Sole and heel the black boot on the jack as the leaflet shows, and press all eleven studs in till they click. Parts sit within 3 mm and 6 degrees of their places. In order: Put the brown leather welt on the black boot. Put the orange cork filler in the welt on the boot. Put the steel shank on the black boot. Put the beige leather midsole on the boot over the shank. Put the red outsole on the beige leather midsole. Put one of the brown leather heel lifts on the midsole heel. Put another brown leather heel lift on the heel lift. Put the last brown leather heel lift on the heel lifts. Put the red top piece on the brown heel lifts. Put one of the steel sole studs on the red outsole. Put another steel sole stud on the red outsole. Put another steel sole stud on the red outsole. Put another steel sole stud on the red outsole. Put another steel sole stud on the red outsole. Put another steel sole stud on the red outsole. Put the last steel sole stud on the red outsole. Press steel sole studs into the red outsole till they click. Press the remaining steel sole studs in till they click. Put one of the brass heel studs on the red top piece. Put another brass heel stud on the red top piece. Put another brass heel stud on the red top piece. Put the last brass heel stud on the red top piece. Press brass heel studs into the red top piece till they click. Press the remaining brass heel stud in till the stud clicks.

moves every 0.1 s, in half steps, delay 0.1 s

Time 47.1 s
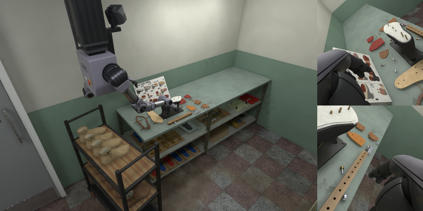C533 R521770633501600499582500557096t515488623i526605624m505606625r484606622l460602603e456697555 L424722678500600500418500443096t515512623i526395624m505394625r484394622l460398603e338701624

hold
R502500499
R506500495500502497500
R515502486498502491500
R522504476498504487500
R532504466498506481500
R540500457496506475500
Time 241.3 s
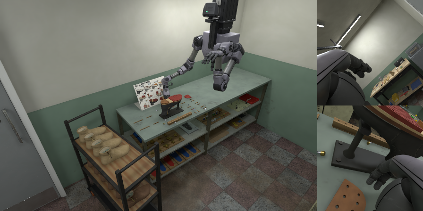C533 R518790735508600504507504400067t515506624i524588625m505588625r489540566l473538559e578709783 L581627569460575448562564545096t515512623i526395624m505394625r484394622l460398603e619686608

R526446531524542472500
R528442537524546469500
R529440538526548468500
R527440539527548467500
R525446536525542471500
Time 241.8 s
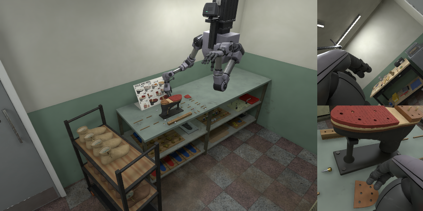C533 R525777744535592516475526407067t515506624i524588625m505588625r489540566l473538559e581704794 L581627569460575448562564545096t515512623i526395624m505394625r484394622l460398603e619686608

R523456530521536474500
R518466524515528481500
R513474518512522486500
R507486510506512491500
R502496503502504496500
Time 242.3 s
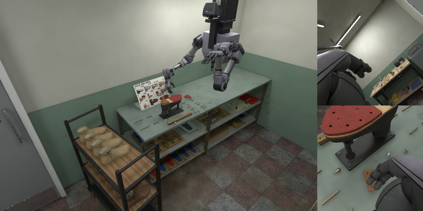C533 R531767750555582517458545421067t515506624i524588625m505588625r489540566l473538559e579697804 L581627569460575448562564545096t515512623i526395624m505394625r484394622l460398603e619686608

hold
hold
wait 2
B501501499
B504503496
B509506492
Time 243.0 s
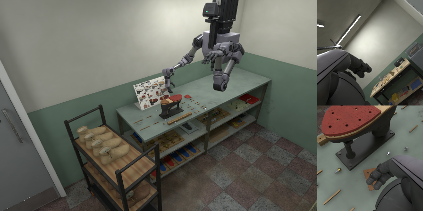C533 R531767750556581517458545422067t515506624i524588625m505588625r489540566l473538559e579696804 L580628568460575448562564545096t515512623i526395624m505394625r484394622l460398603e619686608

B515510487
B520513482
B526516477
B530519473
B534521470
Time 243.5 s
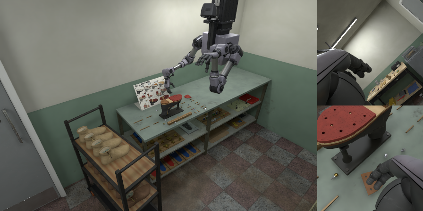C533 R529767746556581514453545424067t515506624i524588625m505588625r489540566l473538559e580696798 L567628562457575450565564541096t515512623i526395624m505394625r484394622l460398603e610686601

B539524466
B544527462
B547529458
B551531454
B554532452
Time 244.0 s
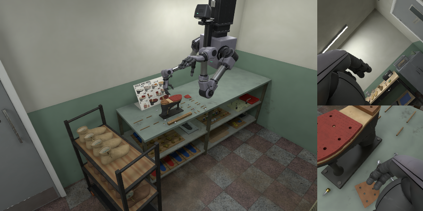C533 R524767737558581506443545431067t515506624i524588625m505588625r489540566l473538559e581696783 L537627549451575456570564532096t515512623i526395624m505394625r484394622l460398603e586686583

B558534449
B561536447
B562537446
B563537445
B565538443
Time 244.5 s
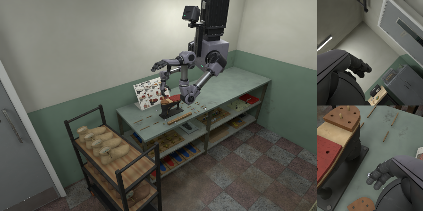C533 R514767726558581495432545443067t515506624i524588625m505588625r489540566l473538559e579696761 L492627539444575466575564518096t515512623i526395624m505394625r484394622l460398603e547686564

B568540440
B567539442
B567539441
B566539442
B567539441
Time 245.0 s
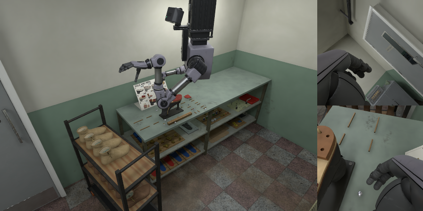C533 R501767717556581483421545458067t515506624i524588625m505588625r489540566l473538559e573696737 L441627538438575479577564502096t515512623i526395624m505394625r484394622l460398603e500686551

B566539443
B564537444
B562536446
B560535447
B557535449
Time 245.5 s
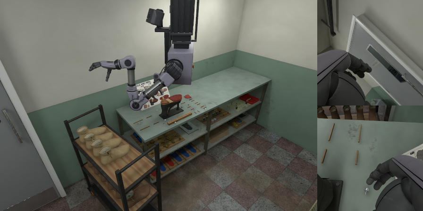C533 R488767711551581472414545475067t515506624i524588625m505588625r489540566l473538559e561696716 L392628548435575492576564487096t515512623i526395624m505394625r484394622l460398603e453686548

B552532453
B550530456
B547528459
B544527462
B538524467
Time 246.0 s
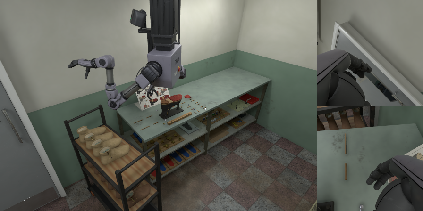C533 R474767707545581464411545490067t515506624i524588625m505588625r489540566l473538559e547696698 L353627563434575503572564474096t515512623i526395624m505394625r484394622l460398603e408686554

B534521470
B528518474
B524515478
B519512483
B514509488
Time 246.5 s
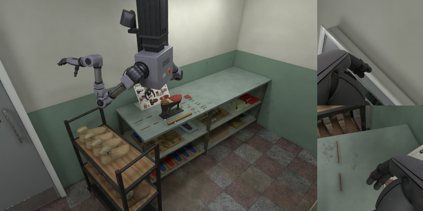C533 R468767706542581460411545498067t515506624i524588625m505588625r489540566l473538559e539696691 L334627574435575509570564467096t515512623i526395624m505394625r484394622l460398603e388686560

B508506492
B503502497
hold
hold
hold
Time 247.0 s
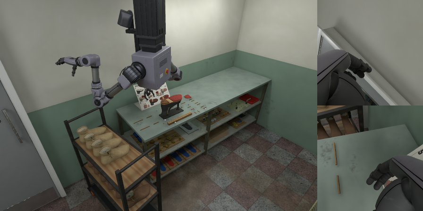C533 R467767706542581460411545499067t515506624i524588625m505588625r489540566l473538559e538696690 L331627576435575510569564467096t515512623i526395624m505394625r484394622l460398603e385686561

hold
R508504504503510498500
R519510508506524495500
R531514511510536493500
R537518515512546493500
R543520517516556491500
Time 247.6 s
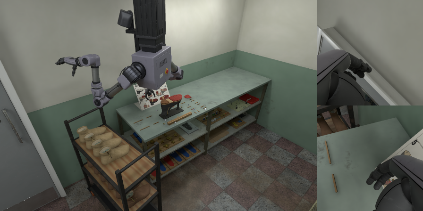C533 R471769708537582456414548518067t515506624i524588625m505588625r489540566l473538559e544692690 L331627575435575510569564467096t515512623i526395624m505394625r484394622l460398603e385686560

R545522516516562488500
R542520516518562487500
R538518514519562488500
R540518513519564488500
R540518513518564487500
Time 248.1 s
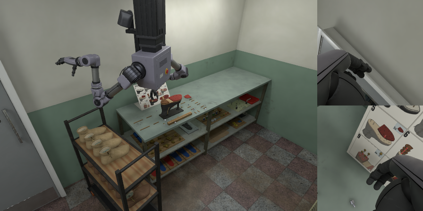C533 R481774712520586453443549566067t515506624i524588625m505588625r489540566l473538559e554687684 L331627575435575510569564467096t515512623i526395624m505394625r484394622l460398603e385686560

R537518512518564487500
R534516512518564487500
R536516511519566485500
R534516509519566485500
R534518509519564488500
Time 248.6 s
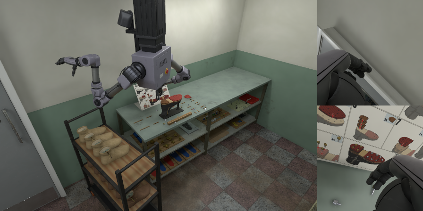C533 R490778715504591459495541591067t515506624i524588625m505588625r489540566l473538559e555692673 L331627575435575510569564467096t515512623i526395624m505394625r484394622l460398603e385686560

R533518510518564487500
R534516509518564487500
R532516509518564487500
R536518511519566485500
R534518512519566485500
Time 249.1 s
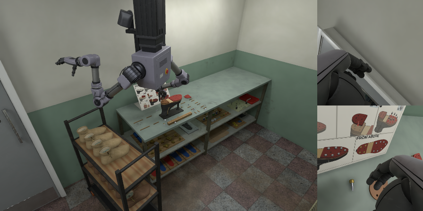C533 R498783718495597475550524583067t515506624i524588625m505588625r489540566l473538559e550699666 L331627575435575510569564467096t515512623i526395624m505394625r484394622l460398603e385686561

R534518512518564487500
R537520512518564487500
R538520511516560488500
R537520512516558488500
R535518513514550489500
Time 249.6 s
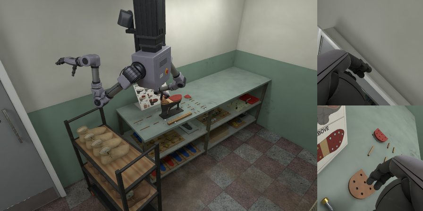C533 R507787722496600491587508549067t515506624i524588625m505588625r489540566l473538559e544703665 L331627575435575510569564467096t515512623i526395624m505394625r484394622l460398603e385686561

R528516511511540492500
R523512507507528492500
R514506505504518495500
hold
hold
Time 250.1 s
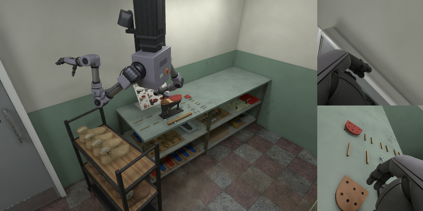C533 R514791725502600500598498518067t515506624i524588625m505588625r489540566l473538559e539705668 L331627575435575510569564467096t515512623i526395624m505394625r484394622l460398603e385686561

R500500500500500500500
hold
R502502503
R510516510
R521530517
R526542521
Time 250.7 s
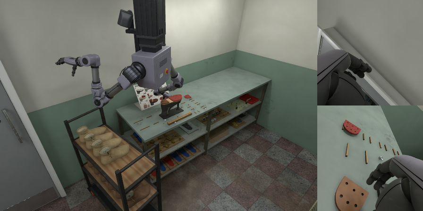C533 R515792725502600500598498518067t515506624i524588625m505588625r489540566l473538559e538705668 L331627575435575510569564467096t515512623i526395624m505394625r484394622l460398603e385686560

R529546521
R519544515
R512536509
R502526503
R503516500
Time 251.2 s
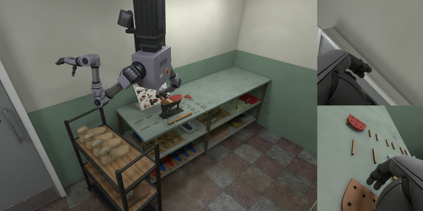C533 R520803730502600500598498518067t515506624i524588625m505588625r489540566l473538559e532708670 L331627575435575510569564467096t515512623i526395624m505394625r484394622l460398603e385686561

R500508500
hold
hold
hold
R502502499
R500506500
